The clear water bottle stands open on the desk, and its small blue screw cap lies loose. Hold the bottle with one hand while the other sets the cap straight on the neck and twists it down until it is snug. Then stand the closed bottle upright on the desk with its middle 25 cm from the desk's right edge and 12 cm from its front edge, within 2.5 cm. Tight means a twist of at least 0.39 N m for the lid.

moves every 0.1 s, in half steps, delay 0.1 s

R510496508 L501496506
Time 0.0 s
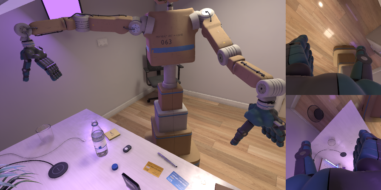C526 R336569476500600500600500509156t500404681i543593684m514593684r486593684l457593684e400497530 L623638392501600500400501490156t500597680i543407683m514407683r486407683l457407683e619556474

R510496508
R513498501496500499500
R516502490492500500500
R522508479489498498500
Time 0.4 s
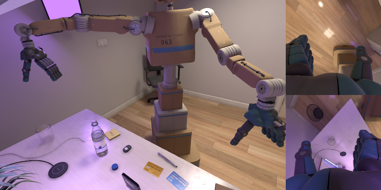C526 R336569475501600499600499509156t500404681i543593684m514593684r486593684l457593684e400497530 L623638392501600500400501490156t500597680i543407683m514407683r486407683l457407683e619556474

R528512467485498495500
R533514454480498492500
R541514442476500491500
R547514431469502490500
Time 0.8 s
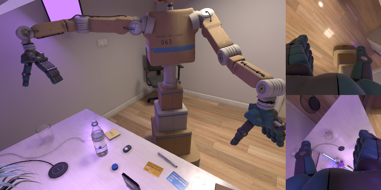C526 R341573465506599486599496511156t500404681i543593684m514593684r486593684l457593684e399499531 L623638392501600500400501490156t500597680i543407683m514407683r486407683l457407683e619556474

R553512423466502487500
R562508415464504483500
R566502408459506480500
R572494405456508477500
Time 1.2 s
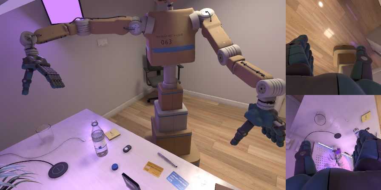C526 R353576445516591462599487510156t500404681i543593684m514593684r486593684l457593684e399503531 L623638392501600500400501490156t500597680i543407683m514407683r486407683l457407683e619556474

R575482402456512475500
R577474402454518469500
R574464404454520465500
R568454408455524463500
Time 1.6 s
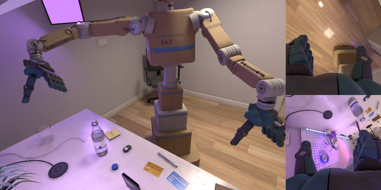C526 R369573421527570434595468506156t500404681i543593684m514593684r486593684l457593684e399508533 L623638392501600500400501490156t500597680i543407683m514407683r486407683l457407683e619556474

R561446413456528458500
R550440420458530458500
R538438428460532457500
R526440439465536459500
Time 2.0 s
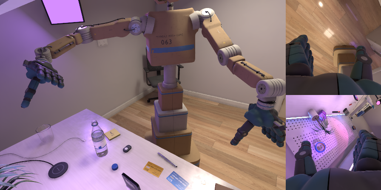C526 R381562401526537411581442500156t500404681i543593684m514593684r486593684l457593684e399516533 L623638392501600500400501490156t500597680i543407683m514407683r486407683l457407683e619556474

R516450452471538461500
R510462461478538464500
R506478472487538466500
R506496482496536470500
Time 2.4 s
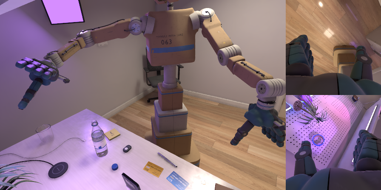C526 R383553388507516401559420491156t500404681i543593684m514593684r486593684l457593684e399523533 L623638392501600500400501490156t500597680i543407683m514407683r486407683l457407683e619556474

R509508492504534479500
R512512497513530495500
R515510503521522512500
R520508506528514527500
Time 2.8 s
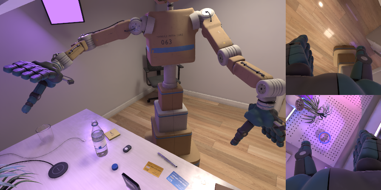C526 R384556383484522404546415473156t500404681i543593684m514593684r486593684l457593684e401529531 L623638392501600500400501490156t500597680i543407683m514407683r486407683l457407683e619556474

R518502506532508536500
R520500508535502538500
R522500510537496537500
R528500515540492534500
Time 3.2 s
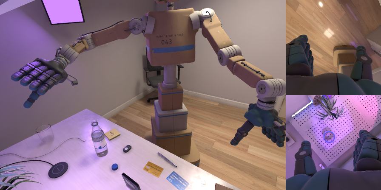C526 R387558384472539412565440453156t500404681i543593684m514593684r486593684l457593684e401528527 L623638392501600500400501490156t500597680i543407683m514407683r486407683l457407683e619556474

R533502520541490530500
R538506525542488524500
R545510527540488514500
R551512528538490506500
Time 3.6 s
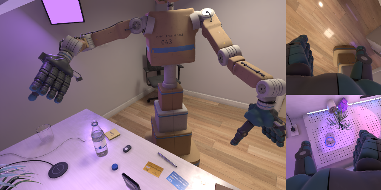C526 R395560388469558425579472445156t500404681i543593684m514593684r486593684l457593684e402528521 L623638392501600500400501490156t500597680i543407683m514407683r486407683l457407683e619556474

R555512527536490498500
R559512528533490493500
R562510530531490491500
R564506529528490490500
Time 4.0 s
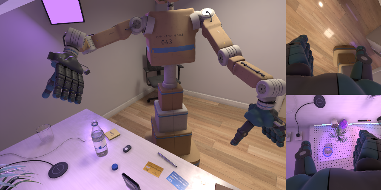C526 R407565394475577441584486447156t500404681i543593684m514593684r486593684l457593684e405531514 L623638392501600500400501490156t500597680i543407683m514407683r486407683l457407683e619556474

R562502530527490490500
R557498529525488491500
R553494528523488491500
R549492528521488493500
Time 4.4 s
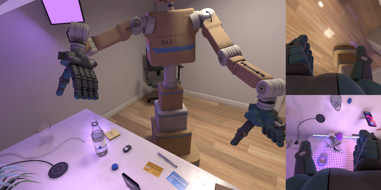C526 R420566401485588456588491453156t500404681i543593684m514593684r486593684l457593684e408534507 L623638392501600500400501490156t500597680i543407683m514407683r486407683l457407683e619556474

R543492528519488494500
R538492523517490494500
R531490520513492495500
R524490517510492498500
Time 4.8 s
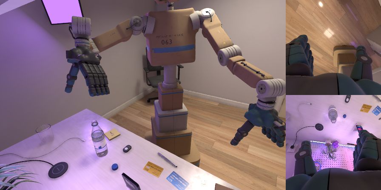C526 R430565406492594467592494461156t500404681i543593684m514593684r486593684l457593684e411536501 L623638392501600500400501490156t500597680i543407683m514407683r486407683l457407683e619556474

R519492514508494498500
R513494512506496499500
R508494509504498499500
hold
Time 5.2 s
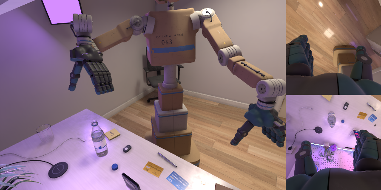C526 R433564409494596472594495465156t500404681i543593684m514593684r486593684l457593684e413536498 L623638392501600500400501490156t500597680i543407683m514407683r486407683l457407683e619556474

hold
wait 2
R501494504
R501492506
R502492508
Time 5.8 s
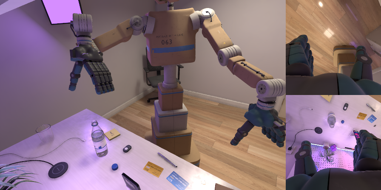C526 R433564409495596473593495465156t500404681i543593684m514593684r486593684l457593684e413536498 L623638392501600500400501490156t500597680i543407683m514407683r486407683l457407683e619556474

hold
hold
hold
R503498503 L501494506
R503502503e510518488 Le496496491
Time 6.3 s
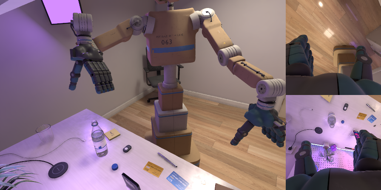C526 R433564409495596473593495465156t500404681i543593684m514593684r486593684l457593684e413536498 L623638392501600500400501490156t500597680i543407683m514407683r486407683l457407683e619556474

R501510504e510524488 Le499508494
R501516504e510530488 L500494508e499516496
R501522504e510536488 Le501516494
R501528504e510542488 Le500522492
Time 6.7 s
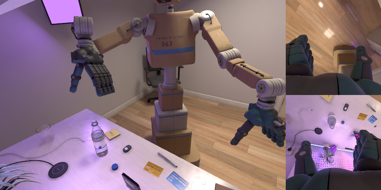C526 R433567409495596473593495465156t500404681i543593684m514593684r486593684l457593684e413539498 L623638392501600500400501490156t500597680i543407683m514407683r486407683l457407683e619561475

R501532504e510546488 Le502526491
R503532503e510546488 Le502526491
R503534503e510548488 L503496503e502524489
R501534504e508548488 Le501524487
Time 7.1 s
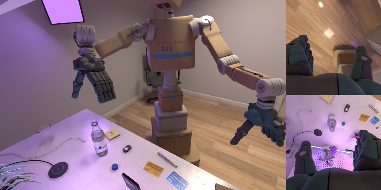C526 R433575409495596473593495465156t500404681i543593684m514593684r486593684l457593684e412546498 L622638392501600500400501490156t500597680i543407683m514407683r486407683l457407683e621570476

R501534504e508548488 Le501524487
R500532502e508544488 L501496504e501520487
R500528502e508540488 Le499516488
R501522504e508536490 L501498504e499510488
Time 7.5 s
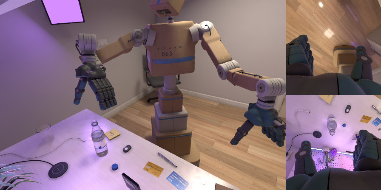C526 R433584409495596473593495465156t500404681i543593684m514593684r486593684l457593684e412554498 L623638392501600500400501490156t500597680i543407683m514407683r486407683l457407683e622578476

R503516505e508530490 Le499506488
R501510504e508524488
hold
hold
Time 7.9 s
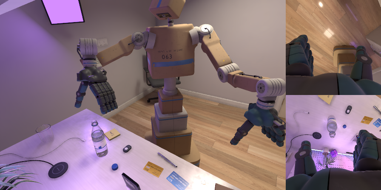C526 R433588409495596473593495465156t500404681i543593684m514593684r486593684l457593684e412559498 L623638392501600500400501490156t500597680i543407683m514407683r486407683l457407683e623583475

hold
hold
hold
R503502503t500503500i500497500m500497500r500497500l500497500 L498496502498504502500t500496500i500504500m500504500r500504500l500504500
R502506502t500509500i500491500m500491500r500491500l500491500 L492492502497508505500t500491500i500509500m500509500r500509500l500509500
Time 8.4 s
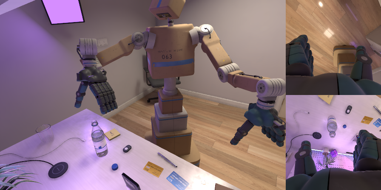C526 R433588409495596473593495465156t500404681i543593684m514593684r486593684l457593684e412559498 L623638392501600500400501490156t500597680i543407683m514407683r486407683l457407683e623582475

R500512502t500511500i500488500m500488500r500488500l500488500 L485488499495510507500t500488500i500512500m500512500r500512500l500512500
R500518502502500498500t500510500i500489500m500489500r500489500l500489500 L479484496494516511500t500489500i500511500m500511500r500511500l500511500
R500524500t500510499i500489500m500489500r500489500l500489500 L472480494493522516500t500490499i500511500m500511500r500511500l500511500
R502530498502502500500t500510499i500489500m500489500r500489500l500489500 L465480491490524519500t500490500i500511500m500511500r500511500l500511500
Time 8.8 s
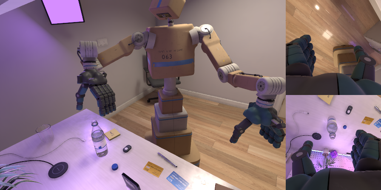C526 R433591409495596473593495465142t500414681i543581684m514581684r486581684l457581684e412561499 L619636391495600497400495499141t500586681i543419684m514419684r486419684l457419684e623583475

R499534496t500510499i500489499m500489499r500489499l500489499 L461482490488526519500t500490500i500511500m500511500r500511500l500511500
R499534496502500500500t500510499i500489499m500489499r500489499l500489499 L459486490488528519500t500490500i500511500m500511500r500511500l500511500
R499534496t500511500i500489500m500489500r500489500l500489500 L457488491486528521500t500490500i500511500m500511500r500511500l500511500
R501534496t500511500i500488500m500488500r500488500l500488500 L455492491484526522500t500490500i500511500m500511500r500511500l500511500
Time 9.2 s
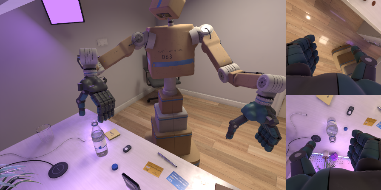C526 R433599407496597475593495464117t500425681i543568683m514568683r486568683l457568683e415567498 L610633388481598492404483520118t500575681i543432684m514432684r486432684l457432684e624583476

R501532496t500512500i500487500m500487500r500487500l500487500 L453496492484526522500t500490500i500504500m500504500r500504500l500504500
R501528496t500511500i500488500m500488500r500488500l500488500 L451498492484526520500t500490500i500504500m500504500r500504500l500504500
R499526496t500511500i500488500m500488500r500488500l500488500 L449498492482524520500t500499500i500501500m500501500r500501500l500501500
R500520498t500511500i500488500m500488500r500488500l500488500 L449498490480522521500t500491500i500506500m500506500r500506500l500506500
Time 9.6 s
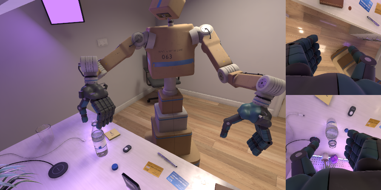C526 R433607406496597475593495464091t500437681i543554683m514554683r486554683l457554683e418572498 L599632385464592486414472542099t500565681i543440684m514440684r486440684l457440684e624585477

R502510500t500511500i500488500m500488500r500488500l500488500 L447498491478520521500t500497500i500502500m500502500r500502500l500502500
R500504502t500511500i500488500m500488500r500488500l500488500 L445498491476520522500t500495500i500502500m500502500r500502500l500502500
R500500502t500512500i500495500m500495500r500495500l500495500 L443498492476520522500t500487499i500506500m500506500r500506500l500506500
Rt500512500i500495500m500495500r500495500l500495500 L441498492476518522500t500500499i500499500m500499500r500499500l500499500
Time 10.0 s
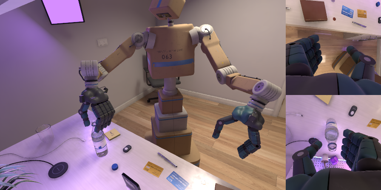C526 R433611405496597475593495464067t500448681i543540684m514540684r486540684l457540684e419575498 L587633382447583480427468561091t500561681i543443684m514443684r486443684l457443684e622588479

Rt500512500 L439500493474514522500
Rt500505499i500496500m500496500r500496500l500496500 L437500493474514522500
Rt500502500i500499500m500499500r500499500l500499500 L435498493472512522500
Rt500502500i500499500m500499500r500499500l500499500 L435498493472510520500
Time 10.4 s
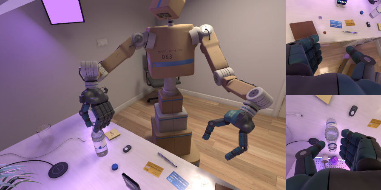C526 R433611405496597475593495464051t500459681i543535684m514535684r486535684l457535684e419575498 L572633379432568474442471576089t500559680i543443684m514443684r486443684l457443684e619591481

Rt500510498i500496499m500496499r500496499l500496499 L434500496472508520500
Rt500502500i500501500m500501500r500501500l500501500 L431500494470506521500
Rt500501500i500501500m500501500r500501500l500501500 L429502495470502521500
L429500495470500521500
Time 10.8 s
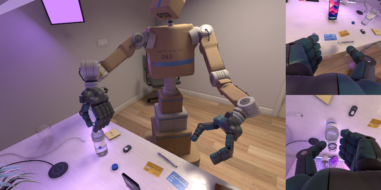C526 R432611405496597475593495464044t500463680i543533683m514533683r486533683l457533683e419575498 L557633377420550466452481585091t500560680i543443684m514443684r486443684l457443684e613594483

L430500497470496521500
L434500496471494518500
L444500498477494515500
L455498499482494512500
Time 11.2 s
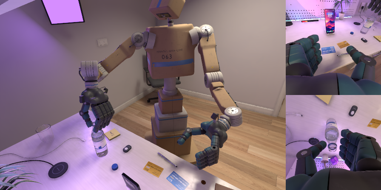C526 R432611405496597475593495464046t500462680i543535683m514535683r486535683l457535683e419575498 L541634375415529456453494588091t500560680i543443684m514443684r486443684l457443684e605596485

L470498502488496509500
L480496504491496506500
L493494504
hold
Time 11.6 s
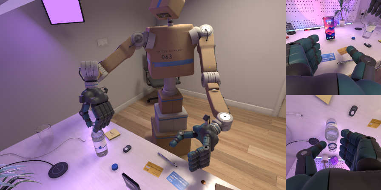C526 R432611405496597475593495464047t500462680i543535683m514535683r486535683l457535683e419575498 L533634373415518451450500587091t500560680i543443684m514443684r486443684l457443684e600596485

hold
hold
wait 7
L502490508
L502488510
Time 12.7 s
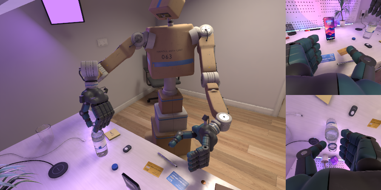C526 R432611405496597475593495464047t500462680i543535683m514535683r486535683l457535683e419575498 L533634373415518450450500586091t500560680i543443684m514443684r486443684l457443684e600596485

L502490510
hold
hold
R501492504
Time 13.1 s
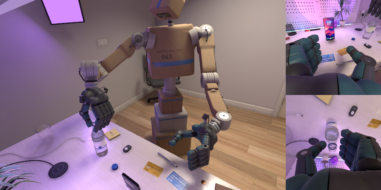C526 R432611405496597475593495464047t500462680i543535683m514535683r486535683l457535683e419575498 L533633374415518450450500586091t500560680i543443684m514443684r486443684l457443684e600597487

R499488506502502500500t500503500i500498500m500498500r500498500l500498500
Rt500505500i500495500m500495500r500495500l500495500
hold
Rt500505500i500495500m500495500r500495500l500495500
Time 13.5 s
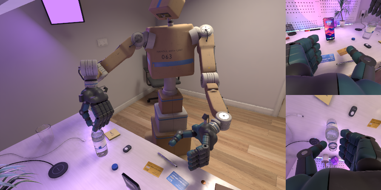C526 R432610405496597476593495463041t500465680i543532683m514532683r486532683l457532683e419574497 L533633374415518450450500586091t500560680i543443684m514443684r486443684l457443684e600597487

R501494504t500505500i500495500m500495500r500495500l500495500
Rt500505500i500495500m500495500r500495500l500495500
Rt500505500i500495500m500495500r500495500l500495500
Rt500504500i500496500m500496500r500496500l500496500
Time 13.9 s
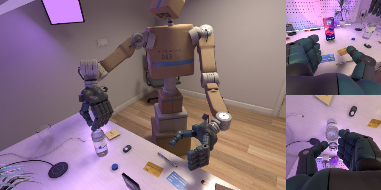C526 R432610405496597476593495463031t500470680i543526683m514526683r486526683l457526683e419574498 L533633374415518450450500586091t500560680i543443684m514443684r486443684l457443684e600597487

Rt500504500i500496500m500496500r500496500l500496500
Rt500504500i500496500m500496500r500496500l500496500
Rt500504500i500496500m500496500r500496500l500496500
Rt500499500i500496500m500496500r500496500l500496500
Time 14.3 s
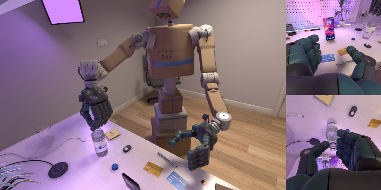C526 R432610405496597476593495463022t500473680i543521683m514521683r486521683l457521683e419574498 L533633374415518450450500586091t500560680i543443684m514443684r486443684l457443684e600597487

Ri500496500m500496500r500496500l500496500
Ri500495500m500495500r500501500l500495500
Ri500495500m500495500l500495500
Ri500495500m500495500l500495500
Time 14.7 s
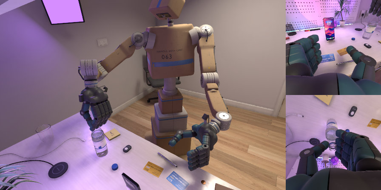C526 R432610405496597476593495463020t500472680i543517683m514517683r486518683l457517683e419574498 L533633374415518450450500586091t500560680i543443684m514443684r486443684l457443684e600597487

Ri500495500m500495500l500495500
Ri500495500m500495500l500495500
Ri500495500m500495500l500495500
Ri500494500m500494500l500494500
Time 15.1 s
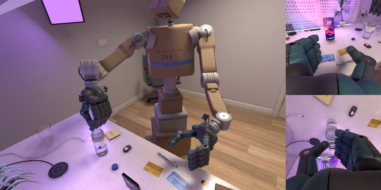C526 R432610405496597476593495463019t500471680i543516684m514516684r486516684l457516684e419574498 L533633374415518450450500586091t500560680i543443684m514443684r486443684l457443684e600597487

hold
Rt500501500i500494500m500494500l500494500
Rt500501500i500494500m500494500l500494500
Ri500493499m500493499l500493499
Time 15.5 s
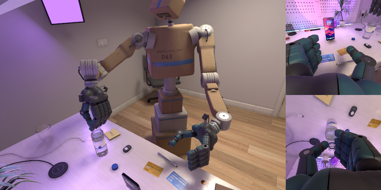C526 R432610405496597476593495463018t500470681i543514684m514514684r486514684l457514684e419574498 L533633374415518450450500586091t500560680i543443684m514443684r486443684l457443684e600597487

Rt500505499i500497499m500497499r500497499l500497499
Rt500515495i500493497m500493497r500493497l500493497
Rt500524491i500490496m500490496r500490496l500490496
Rt500526490i500489495m500489495r500489495l500489495
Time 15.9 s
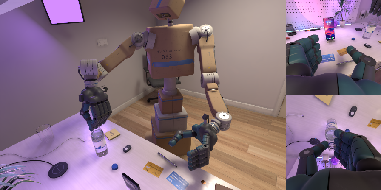C526 R432610405496597476593495463016t500471680i543513684m514513684r486513684l457513684e419574498 L533633374415518450450500586091t500560680i543443684m514443684r486443684l457443684e600597486

hold
Rm500489495r500489495
Rt500519493i500491496m500491496r500491496l500491496
Rt500516494i500492497m500492497r500492497l500492497
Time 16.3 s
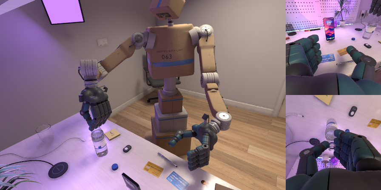C526 R432610405496597476593495463014t500472680i543512684m514512683r486512684l457512683e419574498 L533633374415518450450500586091t500560680i543443684m514443684r486443684l457443684e600597487

hold
hold
hold
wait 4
R500490502
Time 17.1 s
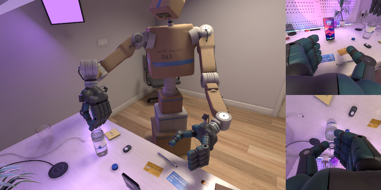C526 R432610405496597476593495463015t500472680i543512684m514512684r486512684l457512684e419574498 L533633374415518450450500586091t500560680i543443684m514443684r486443684l457443684e600597487

R502484502
R506474499498498500500t500518494
R513466495t500521493i500491496m500491496r500491496l500491496
R524462487500494500500t500523492i500490496m500490496r500489496l500490496
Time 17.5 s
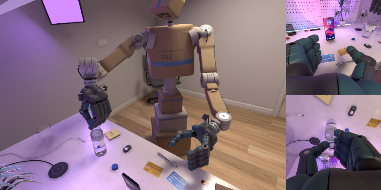C526 R432608405496597476593495464015t500472680i543512684m514512684r486513684l457512684e419573497 L533633374415518450450500586091t500560680i543443684m514443684r486443684l457443684e600597487

R534464478500492500500t500524491i500489496m500489496l500489496
R546468468500490500500
R557472459500486500500r500489495
R569478450498484500500
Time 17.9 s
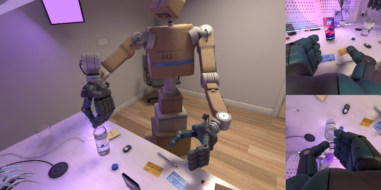C526 R441601398498597476595494470014t500472680i543512684m514512684r486512684l457512684e425573489 L533633374415518450450500586091t500560680i543443684m514443684r486443684l457443684e600597487

R577484447498482500500
R583488447500482500500
R585490449498482498500
R588492453498480498500
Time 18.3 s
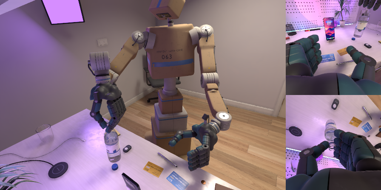C526 R458600386502597476598494484014t500472680i543512684m514512684r486512684l457512684e441576474 L533633374415518450450500586091t500560680i543443684m514443684r486443684l457443684e600597487

R589494456498480500500
R592496460498480500500
R592498464498480498500
R593498468498482498500
